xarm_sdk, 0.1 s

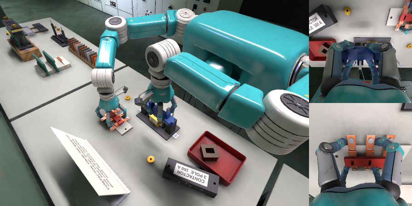R 505 -207 13, -1 -1 -100, 61 80 -1, 86, tips 0 -49 123, 49 0 123, 0 50 123, -50 0 123. L 410 -1 163, 0 1 -100, 80 -60 0, 43, tips 0 27 123, 27 0 123, 0 -29 123, -28 0 122. Base. Camera 670 288 588, -45 -55 -70, -79 61 3
right.set_servo_cartesian([504.9, -206.6, 12.7, -179.3, -0.2, 142.7])
right.set_gripper_position(577)
right.move_thumb(0.0, -48.8, 123.0)
right.move_index(49.2, 0.0, 122.9)
right.move_middle(0.0, 50.1, 122.7)
right.move_ring(-50.2, 0.0, 123.3)
left.set_servo_cartesian([410.4, -1.0, 162.7, -179.9, -0.5, 53.1])
left.set_gripper_position(288)
left.move_thumb(0.0, 27.5, 122.6)
left.move_index(27.2, 0.0, 122.6)
left.move_middle(0.0, -28.6, 122.6)
left.move_ring(-28.3, 0.0, 122.5)
base.move(0.0, 0.0, 0.0)

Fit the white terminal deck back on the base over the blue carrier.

right.set_servo_cartesian([504.8, -206.7, 12.9, -179.3, -0.2, 142.7])
right.set_gripper_position(498)
right.move_thumb(0.0, -43.8, 123.0)
right.move_index(38.2, 0.0, 122.9)
right.move_middle(0.0, 38.1, 122.7)
right.move_ring(-39.2, 0.0, 122.3)
left.set_servo_cartesian([375.4, -45.3, 178.4, -179.9, -0.3, 53.1])
left.set_gripper_position(190)
left.move_thumb(0.0, 10.7, 115.7)
left.move_index(2.5, 0.0, 111.6)
left.move_middle(0.0, -3.9, 111.6)
left.move_ring(-3.6, 0.0, 111.6)
